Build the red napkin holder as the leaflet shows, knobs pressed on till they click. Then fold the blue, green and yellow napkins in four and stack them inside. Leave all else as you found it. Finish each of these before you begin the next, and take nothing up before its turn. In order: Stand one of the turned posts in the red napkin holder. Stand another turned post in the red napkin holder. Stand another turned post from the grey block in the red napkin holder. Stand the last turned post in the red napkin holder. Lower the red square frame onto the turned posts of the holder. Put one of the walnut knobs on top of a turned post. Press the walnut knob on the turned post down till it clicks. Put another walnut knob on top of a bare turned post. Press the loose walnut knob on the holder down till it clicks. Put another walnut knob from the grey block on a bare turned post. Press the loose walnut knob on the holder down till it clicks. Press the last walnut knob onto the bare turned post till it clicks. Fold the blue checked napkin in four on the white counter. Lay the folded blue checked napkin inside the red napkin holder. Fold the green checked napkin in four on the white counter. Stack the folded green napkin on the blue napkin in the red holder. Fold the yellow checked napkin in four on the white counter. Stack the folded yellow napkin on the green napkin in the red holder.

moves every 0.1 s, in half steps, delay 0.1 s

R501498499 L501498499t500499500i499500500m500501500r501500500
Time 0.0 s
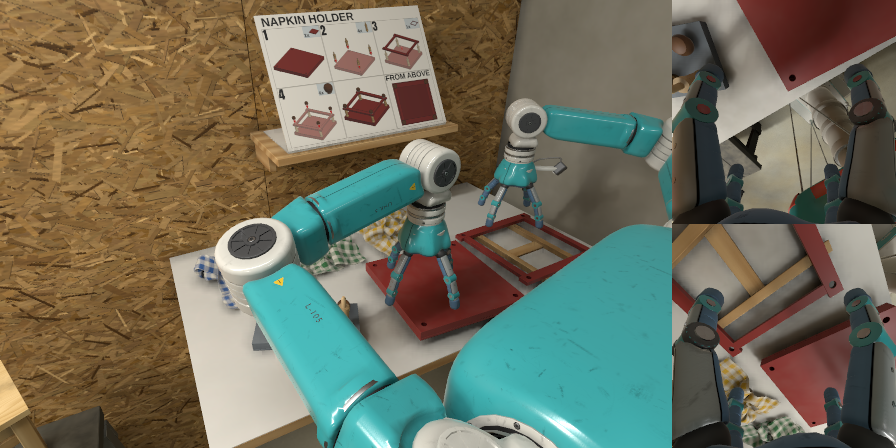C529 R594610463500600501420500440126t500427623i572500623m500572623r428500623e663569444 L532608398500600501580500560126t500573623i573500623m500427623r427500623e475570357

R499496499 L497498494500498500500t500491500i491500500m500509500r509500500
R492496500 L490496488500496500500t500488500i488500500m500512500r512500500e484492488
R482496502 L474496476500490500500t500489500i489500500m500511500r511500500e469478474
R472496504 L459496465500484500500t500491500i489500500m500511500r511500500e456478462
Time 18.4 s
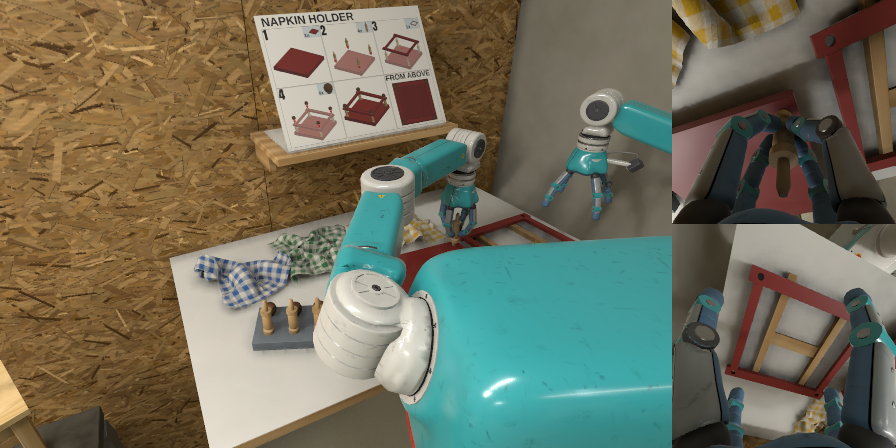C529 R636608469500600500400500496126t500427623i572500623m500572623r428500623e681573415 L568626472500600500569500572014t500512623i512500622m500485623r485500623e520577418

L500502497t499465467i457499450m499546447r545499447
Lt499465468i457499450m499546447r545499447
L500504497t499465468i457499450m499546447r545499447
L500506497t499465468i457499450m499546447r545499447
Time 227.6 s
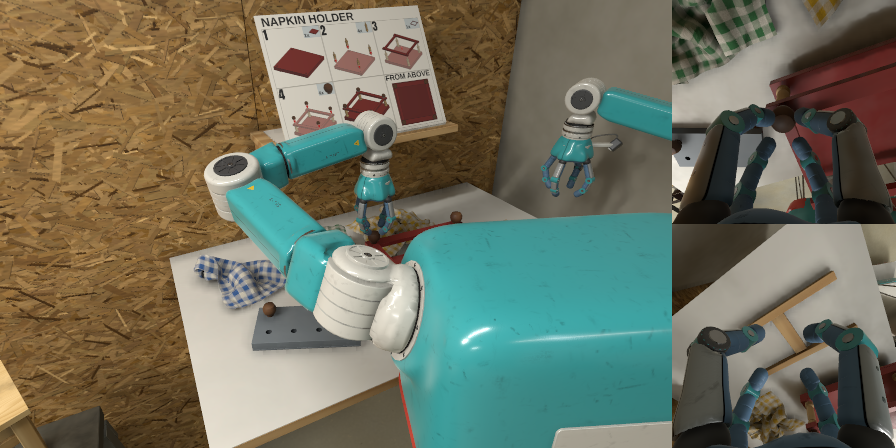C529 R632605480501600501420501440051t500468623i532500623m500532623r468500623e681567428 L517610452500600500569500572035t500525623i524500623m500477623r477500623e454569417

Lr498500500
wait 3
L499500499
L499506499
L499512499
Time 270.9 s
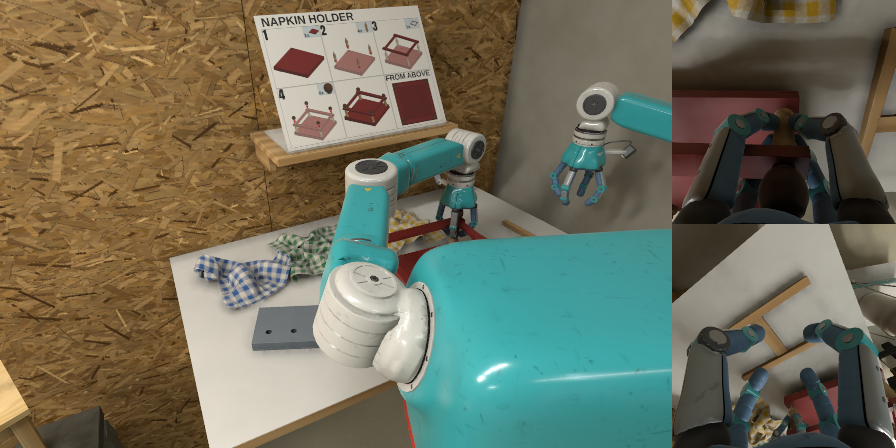C529 R632605468501600501420501440051t500468623i532500623m500532623r468500623e682567417 L567626471500600500541500591015t500515623i514500622m500486622r486500622e513575423

L501488499t500469475i461501462m500538464r538501465
Lt500468473i460501459m500539461r539501462
Li459501458m500540460r539501461
Lt500467472i459501457m500540459r540501460
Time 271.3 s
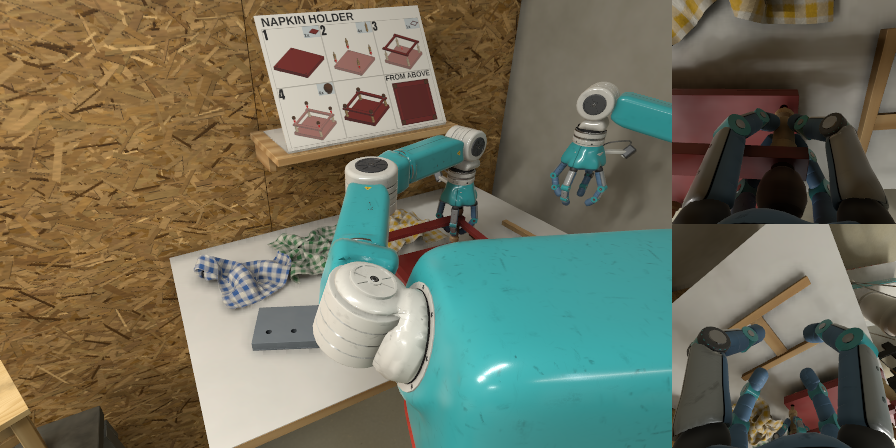C529 R632605468501600501420501440051t500468623i532500623m500532623r468500623e682567417 L567624471500600500541500591014t500514622i514500622m500486622r486500622e513575423

Li458501456m500541457r540501459
Lt500466471i458500455m500541456r541500458
hold
L499500499
L500502497
L500502497
L500502497
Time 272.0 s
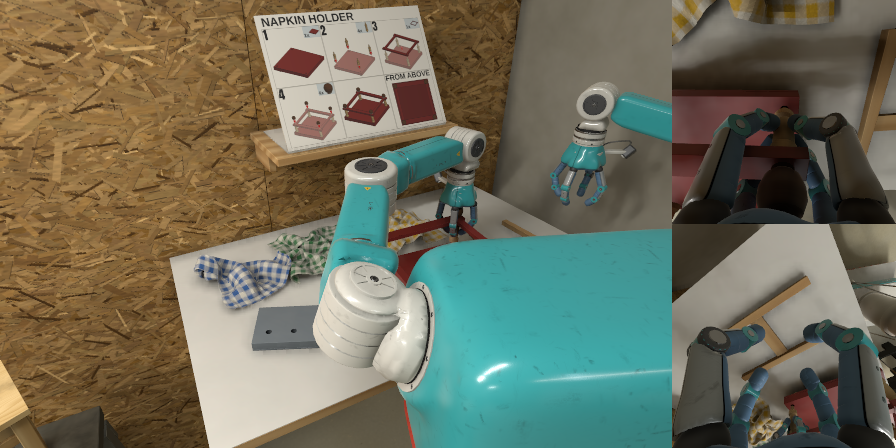C529 R632605468501600501420501440051t500468623i532500623m500532623r468500623e682567417 L567625471500600500541500591014t500514622i514500622m500486622r486500621e513575423

L500502497
L501502499t500467472m499541458r540500459
L500502500
L499500499
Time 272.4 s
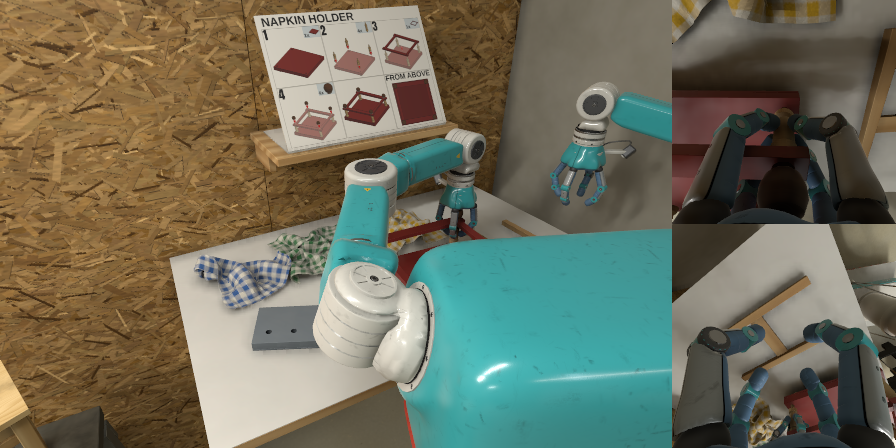C529 R632605468501600501420501440051t500468623i532500623m500532623r468500623e682567417 L567626471500600500541500591014t500514622i514500622m500486622r486500621e513576423

L500500497
L500502497
L500502497
L499502499
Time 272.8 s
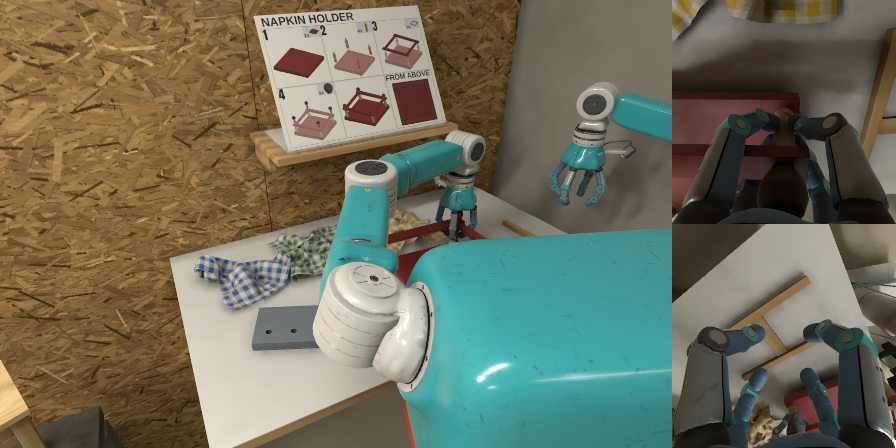C529 R632605468501600501420501440051t500468623i532500623m500532623r468500623e682567417 L567627471500600500541500591014t500514622i514500622m500486622r486500621e513576423

L499502499
hold
hold
hold
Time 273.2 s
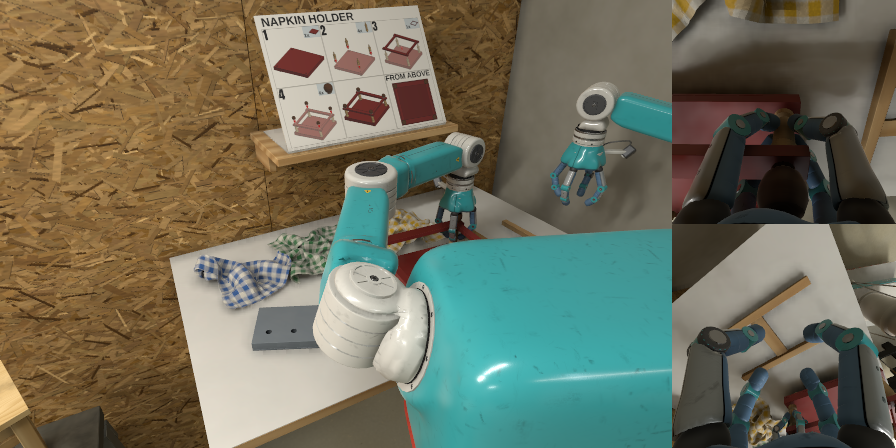C529 R632605468501600501420501440051t500468623i532500623m500532623r468500623e682567417 L567628471500600500541500591014t500514622i514500622m500486622r486500621e513577423

L500500497
L500504497
L500508497
L500510497
L500516497
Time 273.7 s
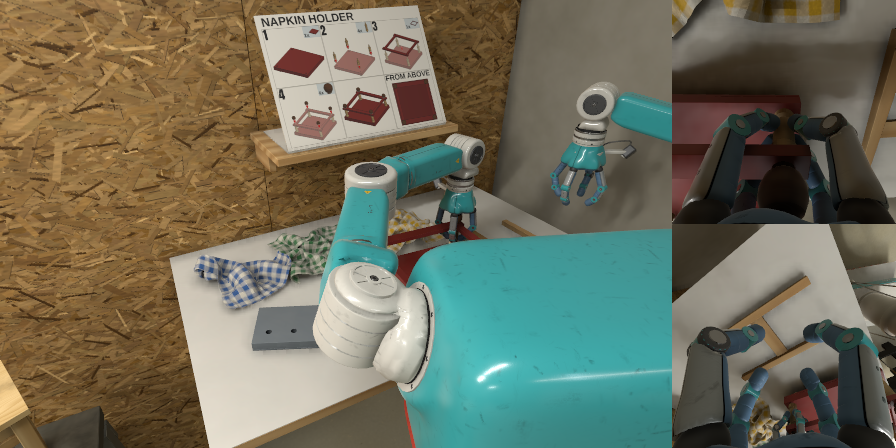C529 R632605468501600501420501440051t500468623i532500623m500532623r468500623e682567417 L567629471500600500541500591014t500514622i514500622m500486622r486500621e513577423

L500518497t500466471m499541457
L500520497i458500454m499541456r541500458
Lt500466470m500542455r541500456
L500522497
Lt500465469i457500453m500542454r541500455
Li457500452r541500454
Lt500465468m500542453
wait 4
L500518497
L500514497
L500510497
L500504497
L500500497
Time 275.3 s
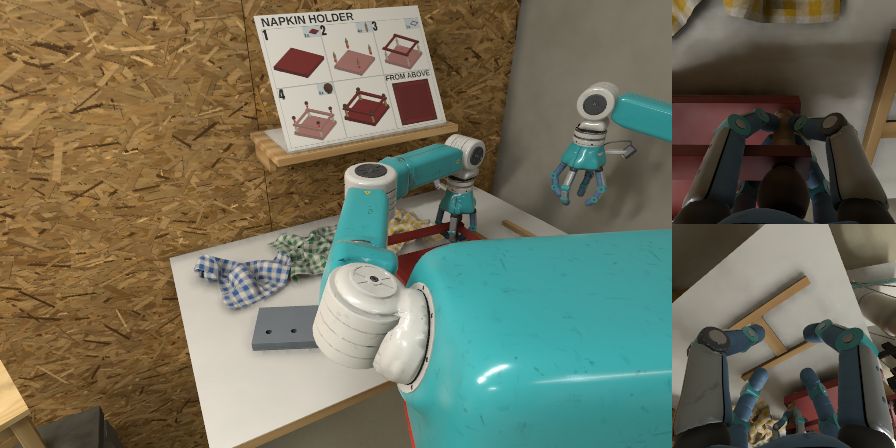C529 R632605468501600501420501440051t500468623i532500623m500532623r468500623e682567417 L567629471500600500541500591014t500514622i514500622m500487621r487500621e513577423

L500498497
L500496497
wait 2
L500498497t500479487i472500480m500528481r527500481
Lt500500499i499500500m500501500r501500500
Lt500501500i501500500m500499500r499500500
Lt500502500i502500500m500498500r498500500
Lt500503499i502500499m500497499r498500499
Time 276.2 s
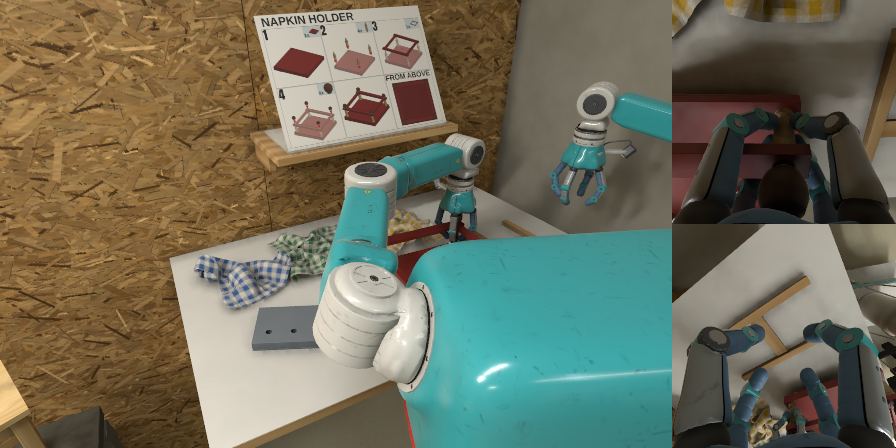C529 R632605468501600501420501440051t500468623i532500623m500532623r468500623e682567417 L567629471500600500541500591018t500516623i516500623m500485622r485500622e512577423

Lt500508500i508500500m500492500r492500500
Lt500519500i519500500m500481501r481500501
Lt500519501i520500501m500480502r479500502
Lm500485501r484500501
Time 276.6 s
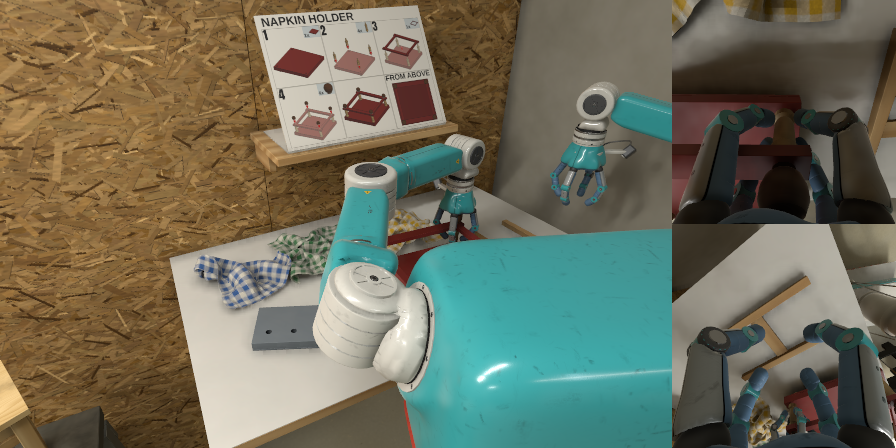C529 R632605468501600501420501440051t500468623i532500623m500532623r468500623e682567417 L567629471500600500541500591041t500529623i527500623m500474623r474500622e513577423

Lt500505500i507500500m500492500
Li503500500r497500500
hold
Lm500499500
hold
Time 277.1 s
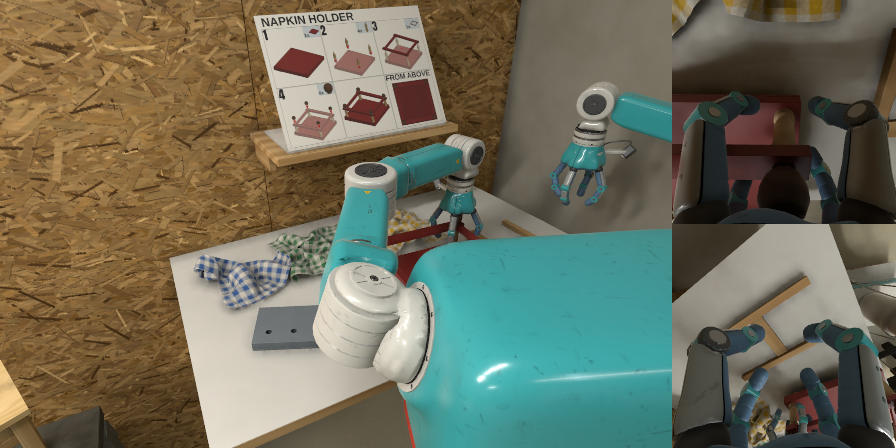C529 R632605468501600501420501440051t500468623i532500623m500532623r468500623e682567417 L567629471500600500541500591061t500537623i538500623m500463623r463500623e513577423

hold
L500494500
L500490500
L500484497
L500478497
L499470499
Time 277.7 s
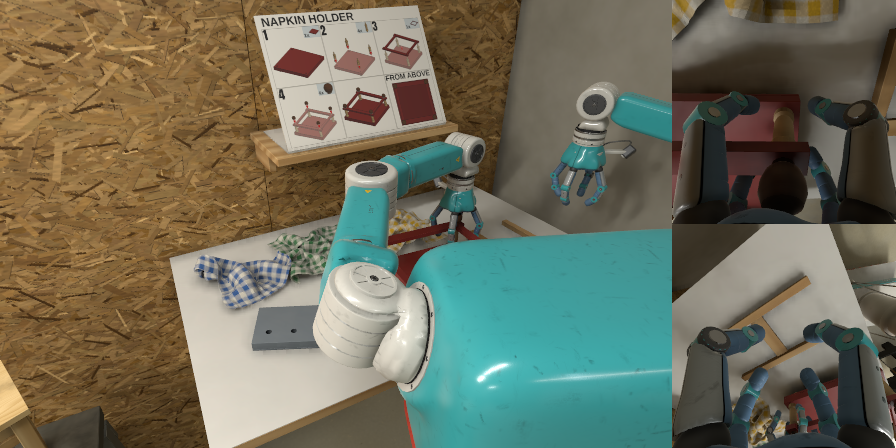C529 R632605468501600501420501440051t500468623i532500623m500532623r468500623e682567417 L567628471500600500541500591061t500537623i538500623m500463623r463500623e513577423

L500464500
L500456500
L500452497
L500448497
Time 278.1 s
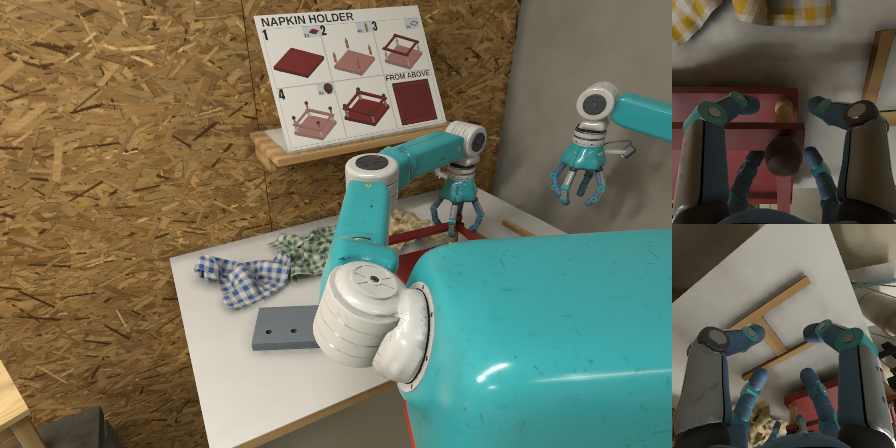C529 R632605468501600501420501440051t500468623i532500623m500532623r468500623e682567417 L567621471500600500541500591061t500537623i538500623m500463623r463500623e513573423

L500448500
L501448499
L497452494
L484458485500502500500
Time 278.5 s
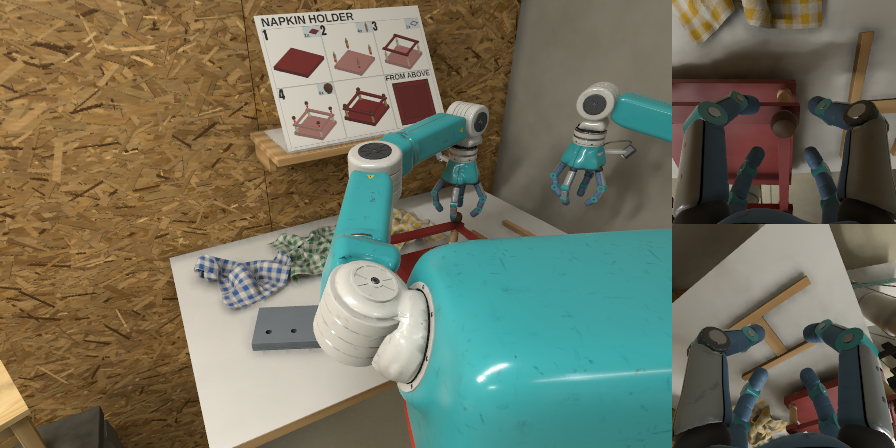C529 R632605468501600501420501440051t500468623i532500623m500532623r468500623e682567417 L567609471500600500541500591061t500537623i538500623m500463623r463500623e515566422

L471466473500506500500
L453478459500510500500
L441486449500512500500
L434492442500512500500
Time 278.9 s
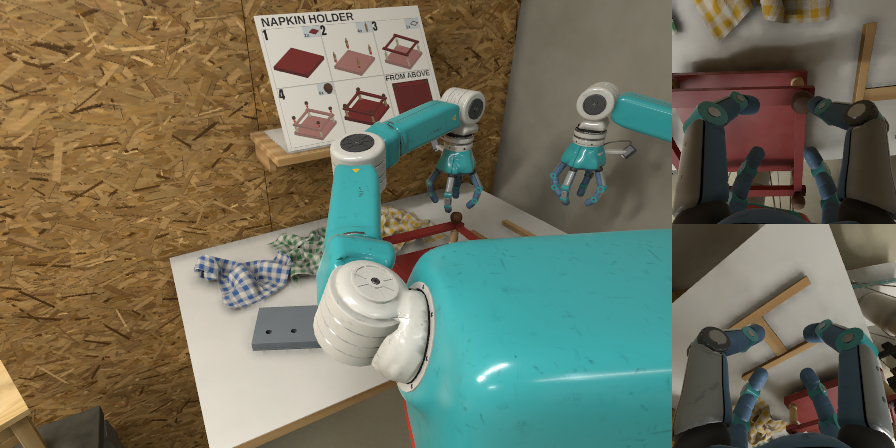C529 R633605468501600500420501439051t500468623i532500623m500532623r468500623e682567417 L561603466500600500545500589061t500537623i538500623m500463623r463500623e505563422

L432492440500512500500
L434492439499514499500
L434492439499514499500
L432492440499514501500
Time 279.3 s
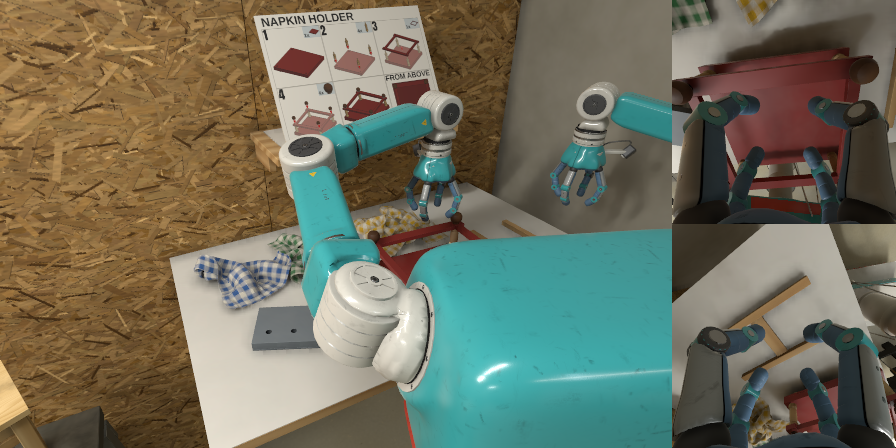C529 R632605468501600500420501440051t500468623i532500623m500532623r468500623e682567417 L545602452501600500555499584061t500537623i538500623m500463623r463500623e479563418

L432492440499514501500
L434492439500514500500
L432492440500514500500
L432492440499514501500
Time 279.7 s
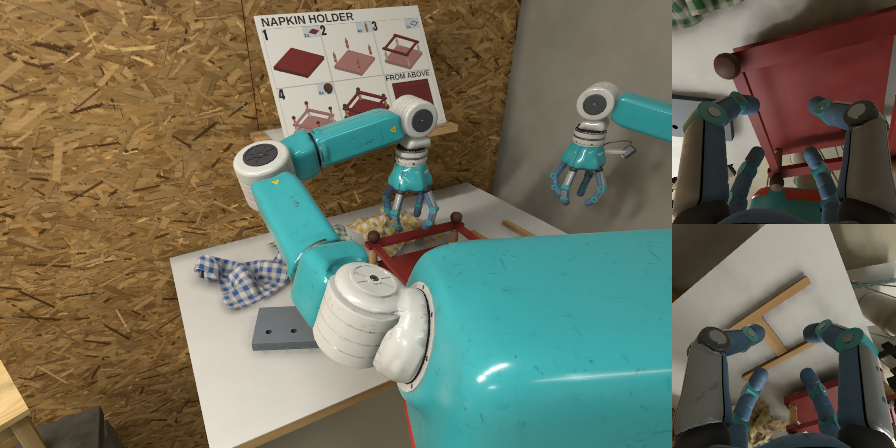C529 R632605468501600500420501440051t500468623i532500623m500532623r468500623e682567417 L530601439500600501563499577061t500537623i538500623m500463623r463500623e463563410

L432492440499512501500
L434492439499512499500
L432492440499514499500
L434492442500514500500
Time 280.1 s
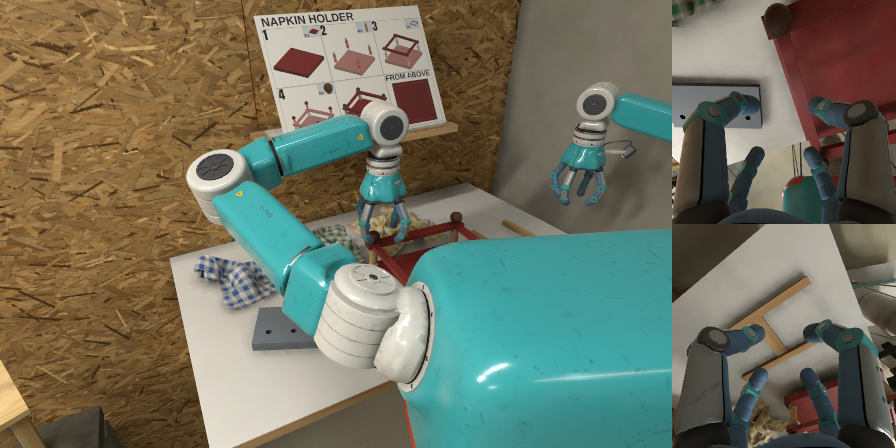C529 R632605468501600500420501440051t500468623i532500623m500532623r468500623e682567417 L515600426501600500570499571061t500537623i538500623m500463623r463500623e448563398

L434492442499514501500
L437492442499512501500
L441492446500512500500
L456494459500510500500
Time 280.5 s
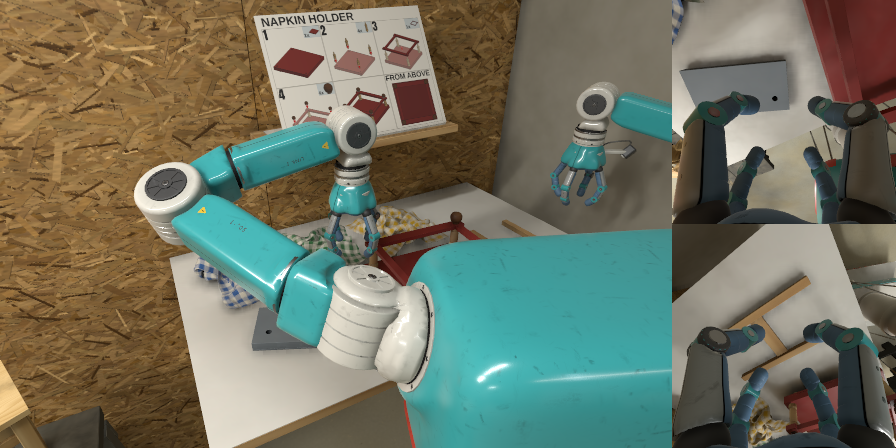C529 R632605468501600500420501440051t500468623i532500623m500532623r468500623e682567417 L503599415500600500576500564061t500537623i538500623m500463623r463500623e439562385

L472496474
L488496489
hold
hold
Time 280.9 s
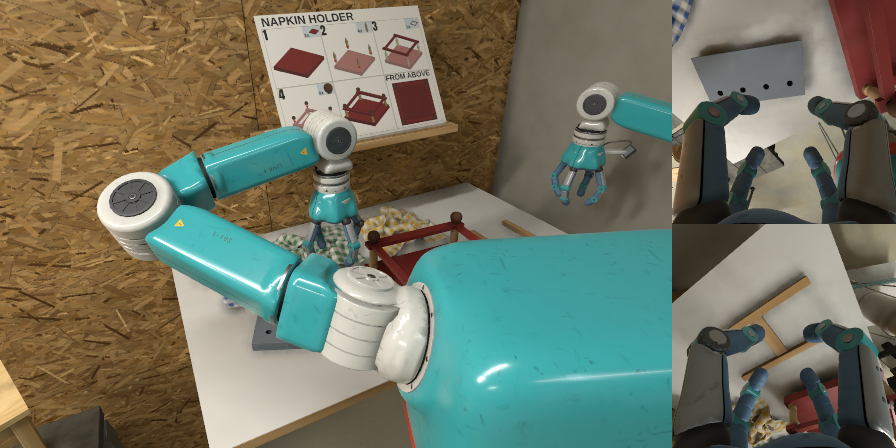C529 R632605468501600500420501440051t500468623i532500623m500532623r468500623e682567417 L496598409500600500579500561061t500537623i538500623m500463623r463500623e434561375

hold
hold
R500496492500504500500 L499498499500502500500
R498494485500508500500
R496492475500514500500 L500498497500500500500
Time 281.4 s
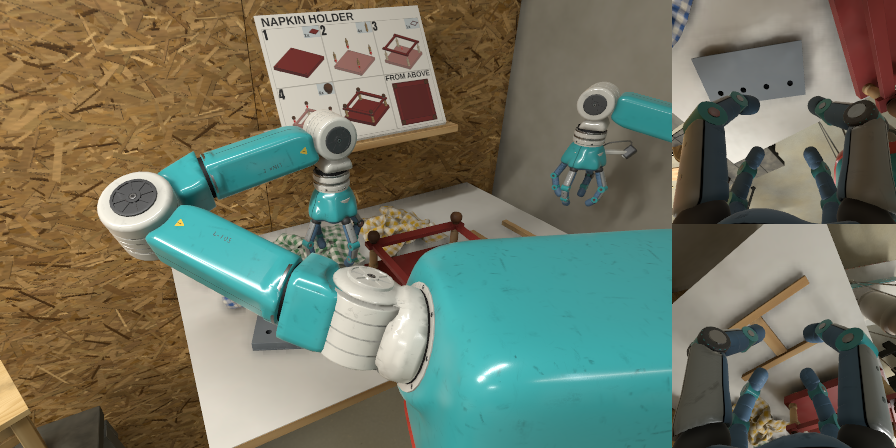C529 R632605467501600500419501441051t500468623i532500623m500532623r468500623e682567417 L496598409500600500580500560061t500537623i538500623m500463623r463500623e434561375

R494490462500522500500
R492488452500528500500
R492486447500530500500
R492486444499532501500
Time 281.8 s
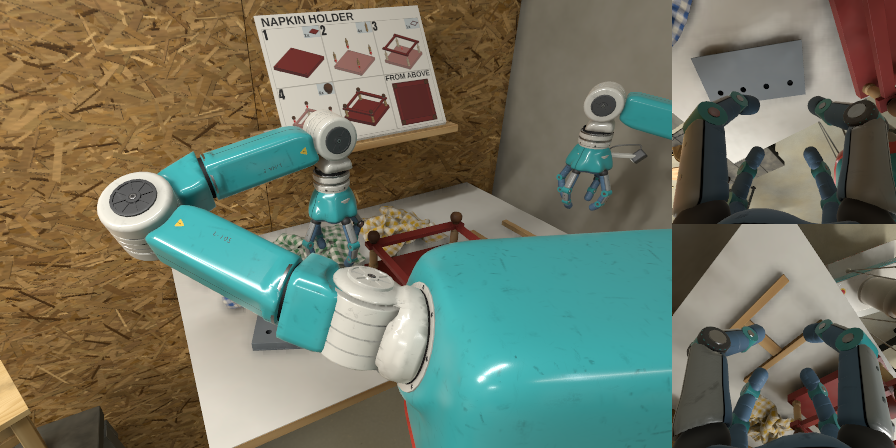C529 R631603459501600501410501456051t500468623i532500623m500532623r468500623e685566415 L496598409500600500580500560061t500537623i538500623m500463623r463500623e434561375

R491486442499532501500
R492486444500534500500
R491486445500532500500
R491486451497528500500
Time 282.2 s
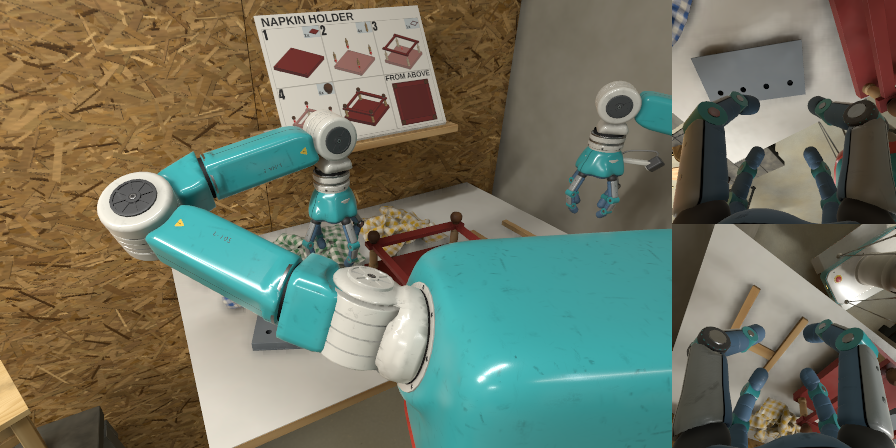C529 R629600447500600501402501479051t500468623i532500623m500532623r468500623e689563411 L496598409500600500580500560061t500537623i538500623m500463623r463500623e434561375

R494488459497524500500
R496490472500518500500
R496494480500512500500
R498496490
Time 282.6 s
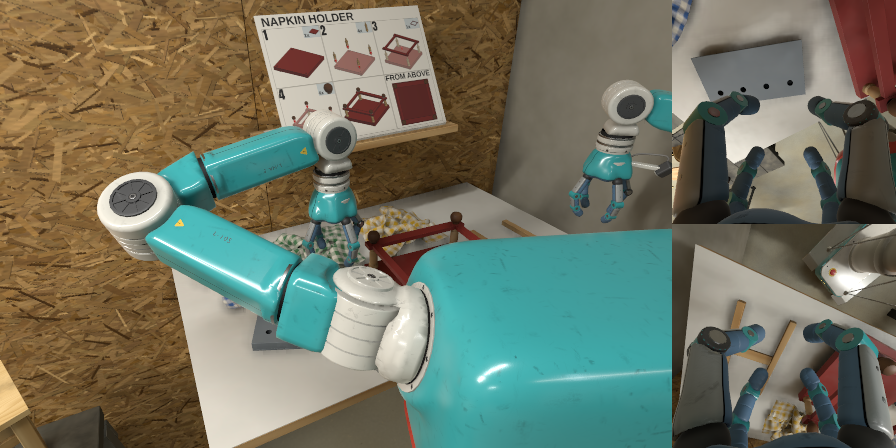C529 R627598440500600500400500495051t500468623i532500623m500532623r468500623e691561409 L496598409500600500580500560061t500537623i538500623m500463623r463500623e434561375

hold
hold
hold
hold
B495500507
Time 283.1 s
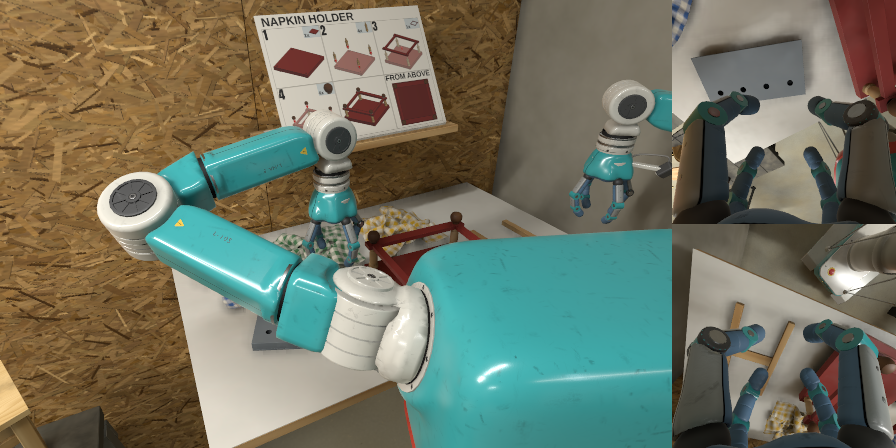C529 R627598439500600500400500496051t500468623i532500623m500532623r468500623e691561409 L496598409500600500580500560061t500537623i538500623m500463623r463500623e434561375

B487500518
B478500532
R498494493 L500494492 B470500545
R498496496 L500496494 B463500558
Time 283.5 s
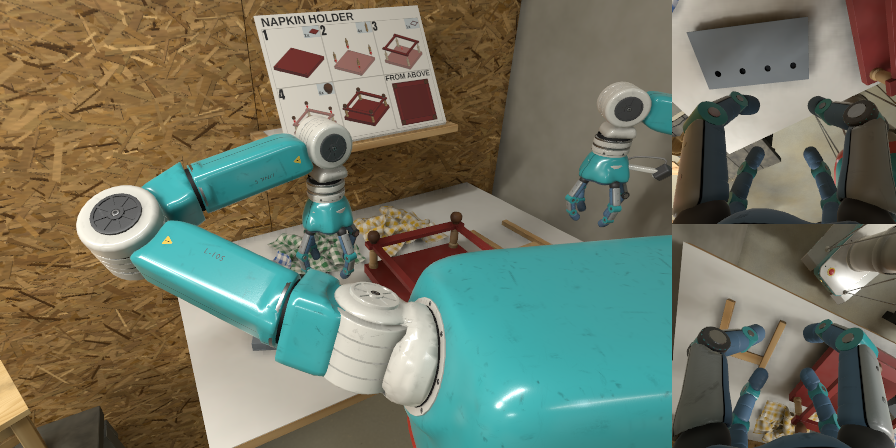C529 R623598435500600500400500491051t500468623i532500623m500532623r468500623e689561408 L493598398500600500576500565061t500537623i538500623m500463623r463500623e433561364

R499498499 B457501570
R499498499 L499498499 B452501579
B449502590
B448503596
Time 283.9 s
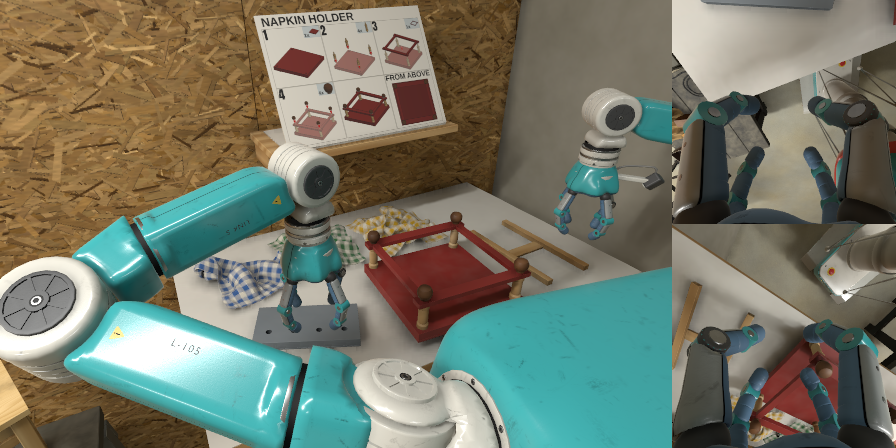C529 R608598420500600500404500473051t500468623i532500623m500532623r468500623e677561407 L488598360500600500563500578061t500537623i538500623m500463623r463500623e436561312

R499498501 L499498499500498500500 B448503601
B451504600
R500498500 B455506594
B460507586
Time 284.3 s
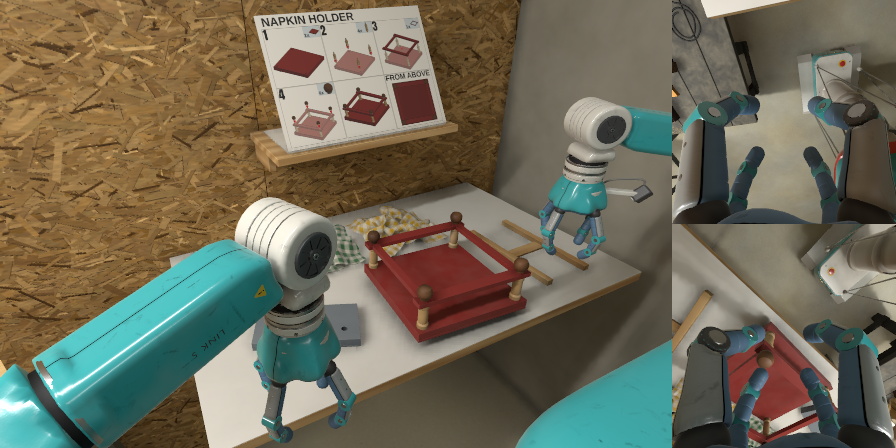C529 R596598407500600500410500456051t500468623i532500623m500532623r468500623e667561406 L488598326500600500547500588061t500537623i538500623m500463623r463500623e444560275

L500498503 B467508577
B475509566
R501500501 B484511553
R500500503 L499500504 B493511539
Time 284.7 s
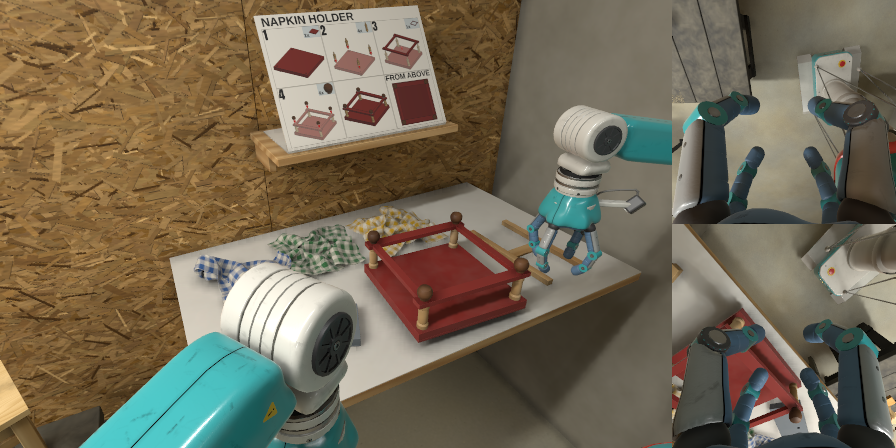C529 R587598396500600500417500445051t500468623i532500623m500532623r468500623e658561405 L491598302500600500535500594061t500537623i538500623m500463623r463500623e455560243

L500500503500502500500 B501512529
R500498503 L500498503 B506513525
L499498501 B510513526
B515515529
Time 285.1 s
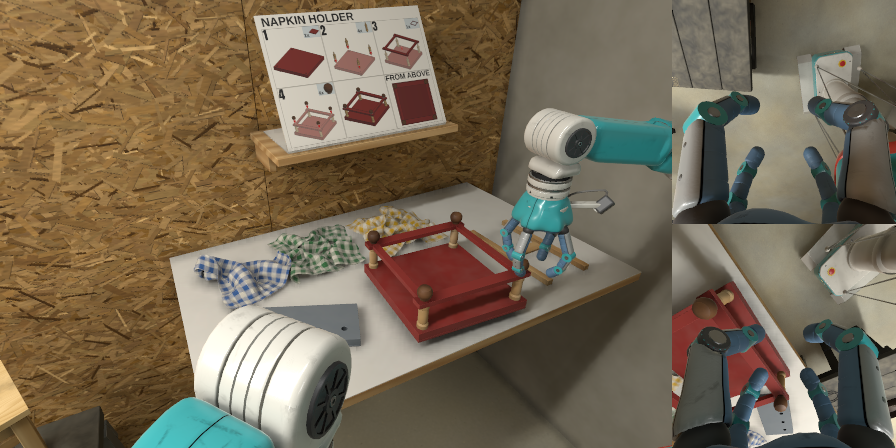C529 R575598396500600500423500436051t500468623i532500623m500532623r468500623e646561410 L489598292500600500526500597061t500537623i538500623m500463623r463500623e461561229

B518516534
B521517538
B524518544
B528520549
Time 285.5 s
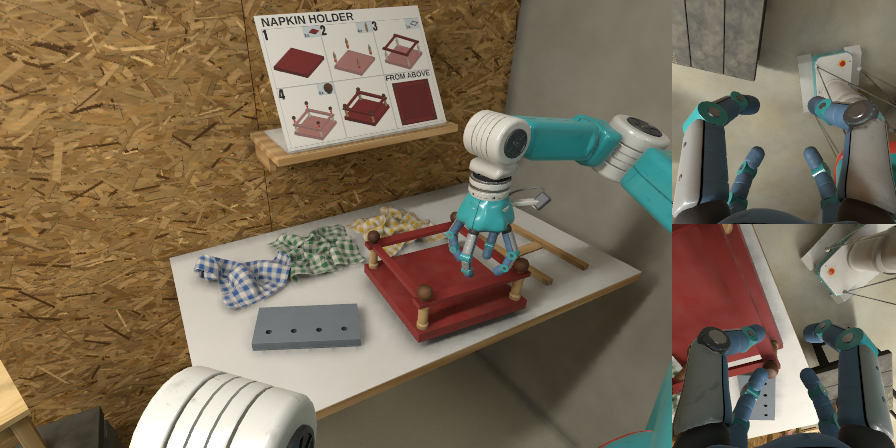C529 R552598398500600500435500424051t500468623i532500623m500532623r468500623e621561423 L485598281500600500510500600061t500537623i538500623m500463623r463500623e467561214

B530521554
B530522558
B530524558
R500498497 L500498497 B530526555
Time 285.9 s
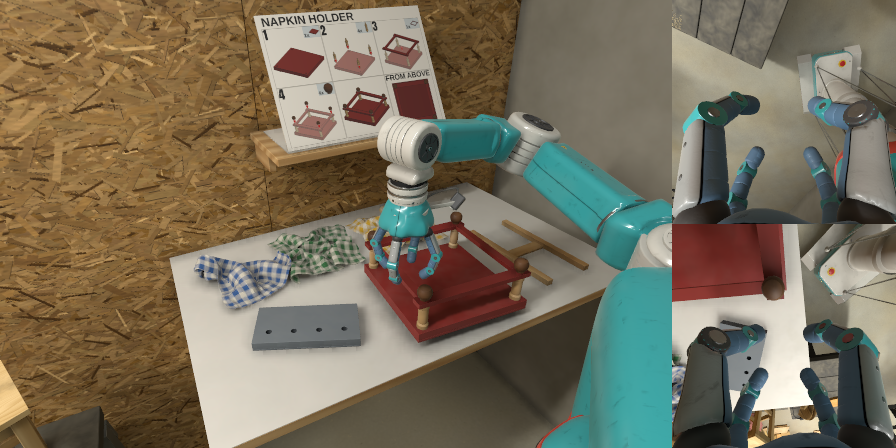C529 R516598394500600500456500410051t500468623i532500623m500532623r468500623e572561436 L480598264500600500485500599061t500537623i538500623m500463623r463500623e481561193

B529528553
B527529550
B525531543
B522533535
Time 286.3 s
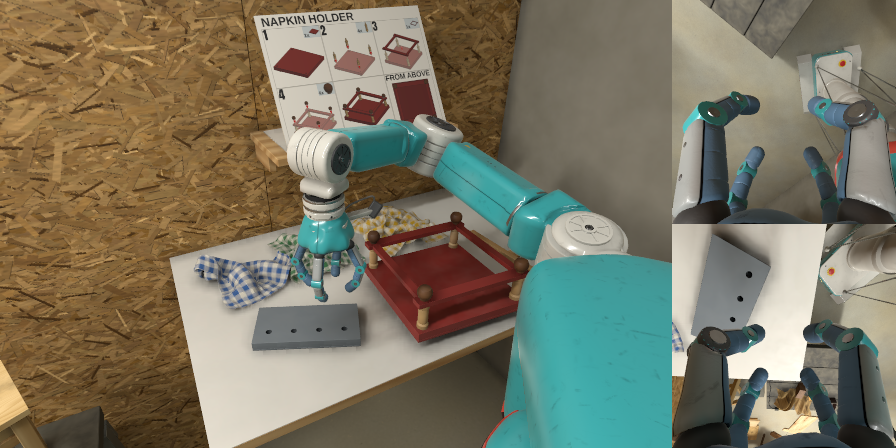C529 R486598384500600500476500403051t500468623i532500623m500532623r468500623e532561437 L478598250500600500464500593061t500537623i538500623m500463623r463500623e494560181

B518535526
B515536516
L501496501 B511538506
R503496503 B506539495
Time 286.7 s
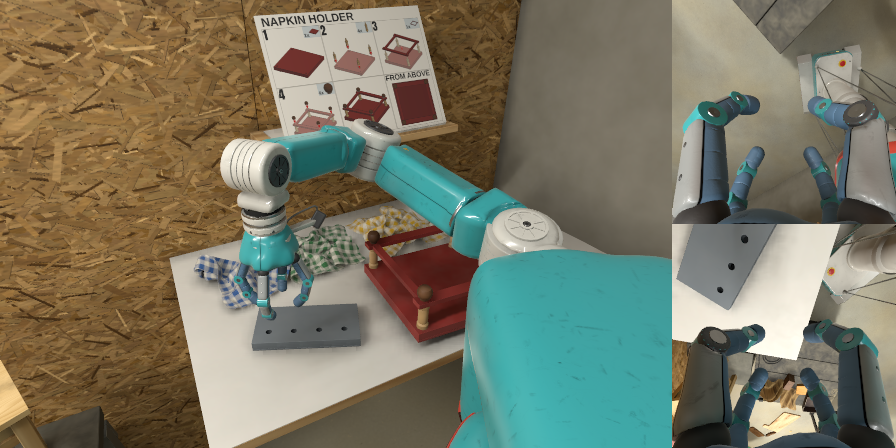C529 R470599376500600500487500401051t500468623i532500623m500532623r468500623e510561435 L478598242500600500453500588061t500537623i538500623m500463623r463500623e502561175

R506496503
L504496501 B502540477
B505539478
B510538464
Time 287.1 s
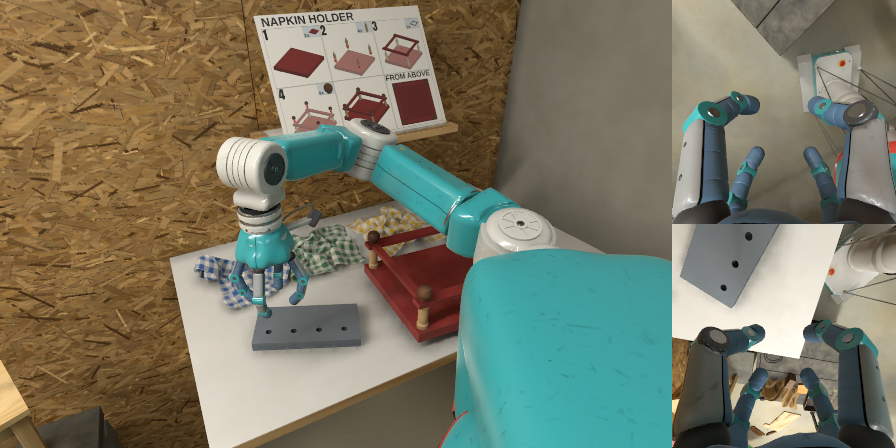C529 R470598378500600500486500401051t500468623i532500623m500532623r468500623e511561436 L476598243500600500455500589061t500537623i538500623m500463623r463500623e498561176

B514538444
R504498504 L502498504 B517536428
B519534418
L499498501 B522531410
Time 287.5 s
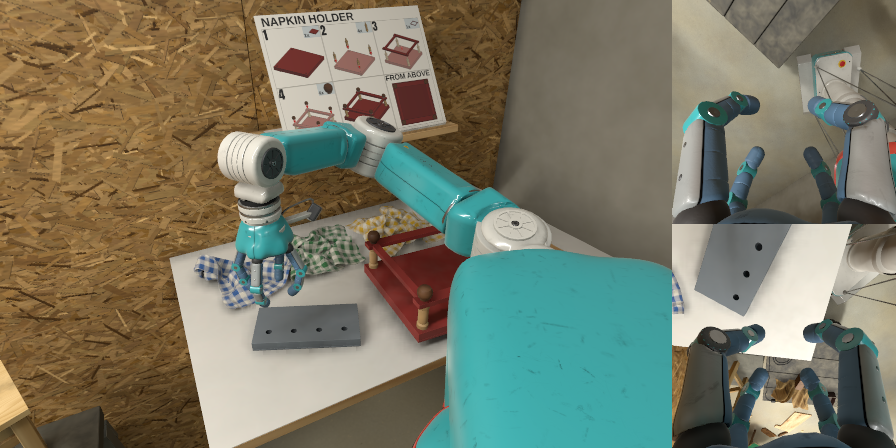C529 R470598386500600500477500403051t500468623i532500623m500532623r468500623e514561439 L463598252500600500463500593061t500537623i538500623m500463623r463500623e483561182

R499498501 B526529401
R500498503 L500498503 B528526396
R500498503500502500500 B530523393
L500498500 B531520393
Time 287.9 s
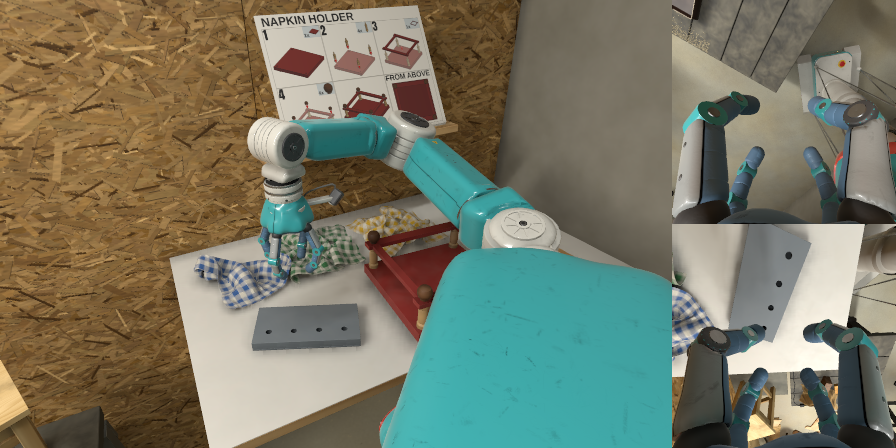C529 R478598404500600500457500410051t500468623i532500623m500532623r468500623e531561446 L443598274500600500483500599061t500537623i538500623m500463623r463500623e450561200

B532516392
B532513392
B532510395
B531507400
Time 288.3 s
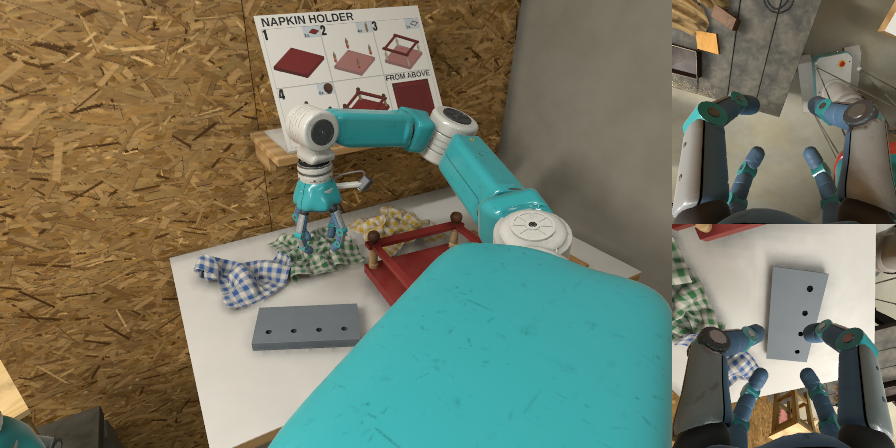C529 R490598421500600500437500422051t500468623i532500623m500532623r468500623e552561450 L426598303500600500506500600061t500537623i538500623m500463623r463500623e415561229

B530504404
L501498501 B528502411
B526499425
L501498499 B523497440
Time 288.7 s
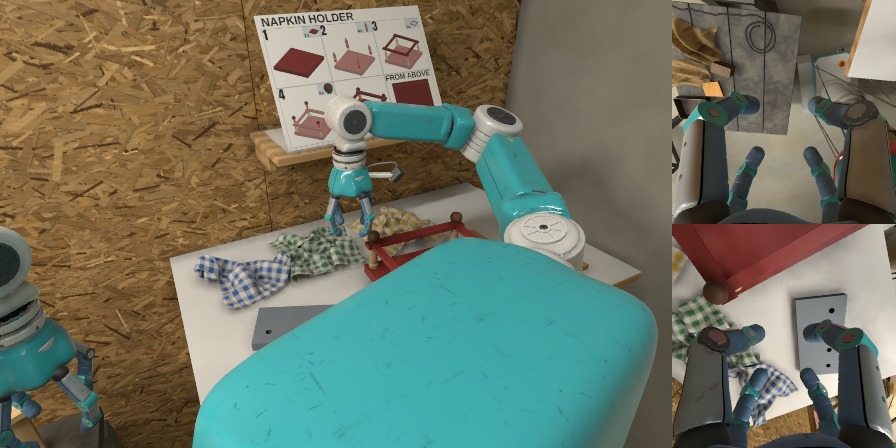C529 R505598434500600500421500438051t500468623i532500623m500532623r468500623e572561448 L417598333500600500528500596061t500537623i538500623m500463623r463500623e389561264

B518495456
R500498500500498500500 B513493473
L501496496 B509492488
R498496496 L501496493
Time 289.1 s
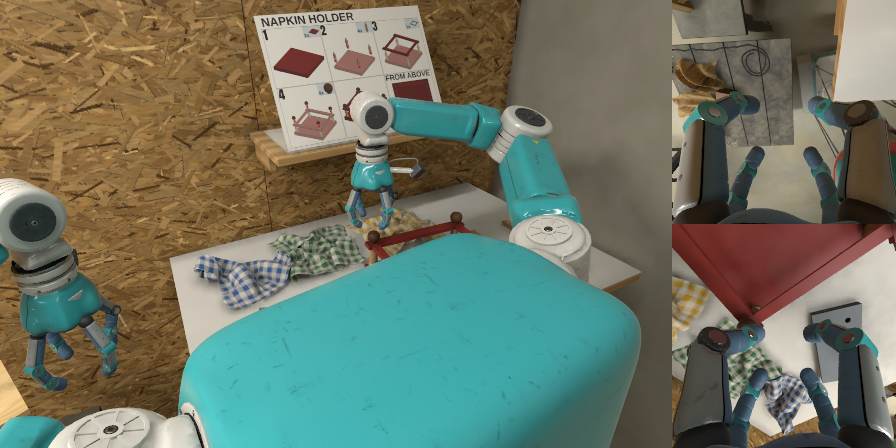C529 R515599441500600500414500448051t500468623i532500623m500532623r468500623e585561445 L414599351500600500540500592061t500537623i538500623m500463623r463500623e376561291

hold
hold
hold
hold
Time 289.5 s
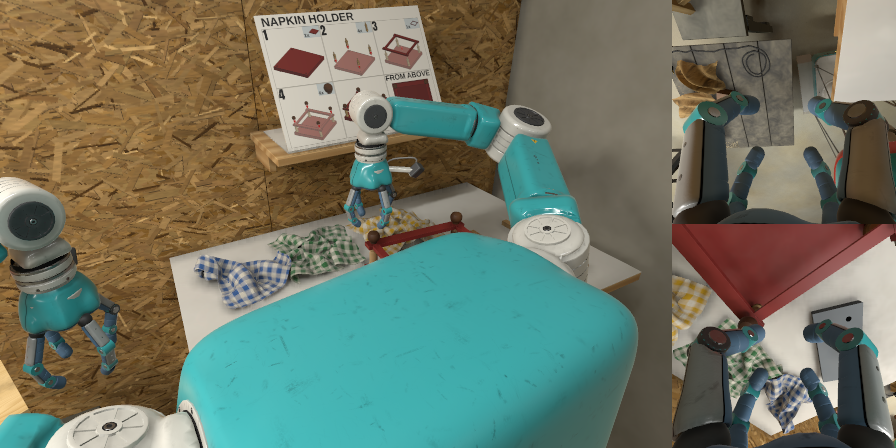C529 R514598441500600500415500448051t500468623i532500623m500532623r468500623e584561446 L413598351500600500540500592061t500537623i538500623m500463623r463500623e376561290

hold
hold
hold
hold
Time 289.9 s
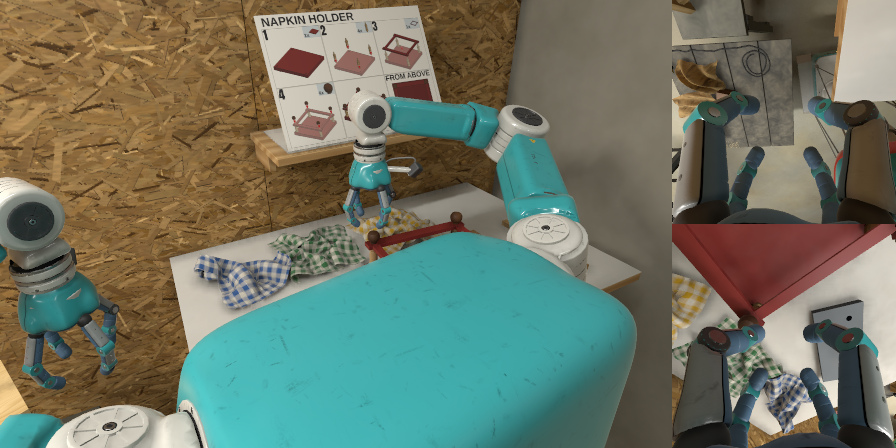C529 R513598441500600500415500448051t500468623i532500623m500532623r468500623e583561446 L413598350500600500540500592061t500537623i538500623m500463623r463500623e376561290

B500500500
Lt500503501i505500501m500497501r495500501
Lt500513503i521500502m500487503r479500502
Lt500522503i543500495m500475502r457500495
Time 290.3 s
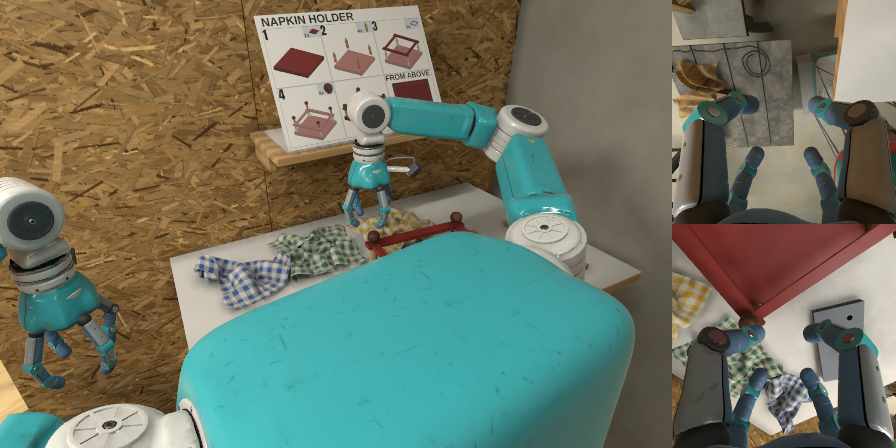C529 R513598441500600500415500448051t500468623i532500623m500532623r468500623e583561446 L413598351500600500540500592068t500541624i543500624m500459624r457500624e376561290

Lt500530500i545500491m500469500r455500491
Li539500485m500475497r461500485
Lt500515497i519500490r481500490
Li511500492r489500492
